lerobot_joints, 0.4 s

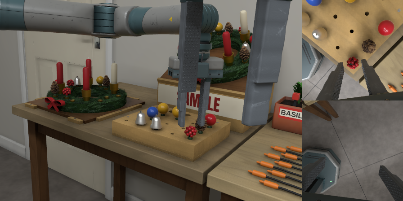R joints -19 125 25 120 -60 76 -140, 456 -394 268, 0 0 -100, 0 -100 0, 128. L joints 86 10 -85 80 -94 94 -28, 644 -29 96, 0 0 -100, 99 -15 0, 42. Torso joints 616. Base. Camera 244 -697 358, 38 89 -26, 92 -38 4
{"right_j1.pos": -18.9, "right_j2.pos": 124.6, "right_j3.pos": 25.5, "right_j4.pos": 120.3, "right_j5.pos": -60.1, "right_j6.pos": 76.3, "right_j7.pos": -139.9, "right_grip.pos": 100, "left_j1.pos": 86.2, "left_j2.pos": 9.6, "left_j3.pos": -84.6, "left_j4.pos": 80.3, "left_j5.pos": -94.4, "left_j6.pos": 93.8, "left_j7.pos": -28.3, "left_grip.pos": 33, "t1.pos": 615.7, "forward.pos": 0.0, "left.pos": 0.0, "turn_left.pos": 0.0}

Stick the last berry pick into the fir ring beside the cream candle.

{"right_j1.pos": -18.9, "right_j2.pos": 124.6, "right_j3.pos": 25.5, "right_j4.pos": 120.3, "right_j5.pos": -60.1, "right_j6.pos": 76.3, "right_j7.pos": -139.9, "right_grip.pos": 100, "left_j1.pos": 83.8, "left_j2.pos": 9.7, "left_j3.pos": -86.0, "left_j4.pos": 80.0, "left_j5.pos": -96.5, "left_j6.pos": 91.5, "left_j7.pos": -28.6, "left_grip.pos": 33, "t1.pos": 615.8, "forward.pos": 0.0, "left.pos": 0.1, "turn_left.pos": 0.0}
